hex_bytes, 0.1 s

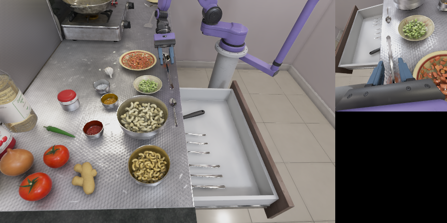R 26 473 755, 16 70 -69, -99 7 -15, 39. Camera 669, 5 73 68, 100 -6 0

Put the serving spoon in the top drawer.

7D67F0833800800800957
